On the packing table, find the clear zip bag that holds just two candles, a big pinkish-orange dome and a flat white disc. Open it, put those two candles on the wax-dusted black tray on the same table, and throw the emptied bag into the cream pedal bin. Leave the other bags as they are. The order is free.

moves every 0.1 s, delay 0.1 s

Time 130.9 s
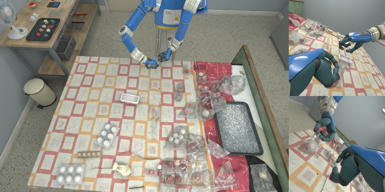C560 R515769469509600498599491491008t517531606i518563608m507544574e458735545 L528768497411544505490471595000t513456606i521447609m506455563e582662523

R527508489502502518500
R521506492501501514500
R511502497500501508500
hold
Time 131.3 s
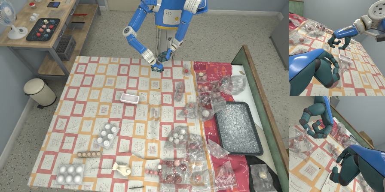C560 R524773464487599502599513489008t517531606i518563608m507544574e467730535 L528768497410544505490470595000t513456606i521447609m506455563e582662523

R499498502500500500500
hold
hold
hold
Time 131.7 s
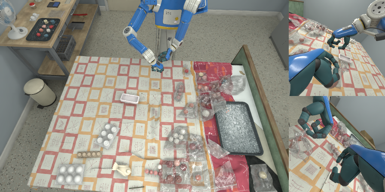C560 R523773465486599502598514489008t517531606i518563608m507544574e468729535 L527768498411544505490471595000t513456606i521447609m506455563e582662523

hold
hold
hold
R483498502500501499500 L495513503497504500500e503519490
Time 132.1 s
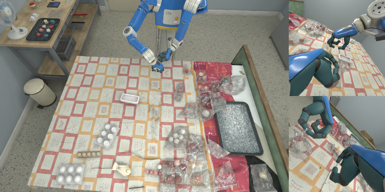C560 R524773464486599502598514489008t517531606i518563608m507544574e468729535 L528768497411544505490471595000t513456606i521447609m506455563e582662523

R464498504499502498500 L489528504493508500500e509538480
R455499505499503498500 L487536504492510499500i501511493e514548477
R458500506500503498500 L488535502492509499500e516547480
R463502509500504498500 L489533503493508500500t507488493i502513491e518546483
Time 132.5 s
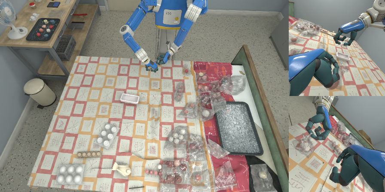C560 R509773466488599501598512486008t517531606i518563608m507544574e461730540 L523780499412546511501479598000t512456606i519447609m506455563e585674517

R468504513500504498500 L491531504494507500500t508486492i503514490e517545487
R473506516500504498500 L492530504494506500500t508484490i504516488e518545490
R476508518500505498500 L492529503495505500500t508482489i504517487
R479511520499505498500 L493528503496505500500t509481487i504519485e519542496
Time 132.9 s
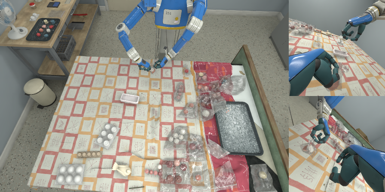C560 R496776472492600502598508480008t517531606i518563608m507544574e452731549 L519794500413547515511488599000t512456605i519447609m506455563e592693511

R481512521499505498500 L494527503496505499500e524542497
R486513521500505498500 L500525501496504499500e524539499
R490513521500506498500 L503522501497503500500t509481488e520532501
R494514522500506498500 L508518500497503500500e519527502
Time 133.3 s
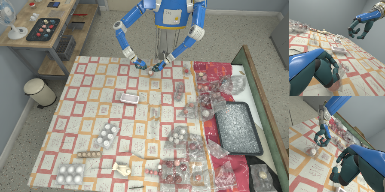C560 R489781480495600501596505472008t517531606i518563608m507544574e445733560 L516806501415549518517493598000t512456605i519447608m506455563e600710510

R498516523499506498500 L513516500497503500500t508484491i503516489m500500499e521525503
R502516523499506498500 L516515500497503500500t507488494i502512492e524521503
R504517524499506498500 L518515500498503500500t507491496i502510494e525521504
R505517522500505498500 L517514499498503500500e524520505
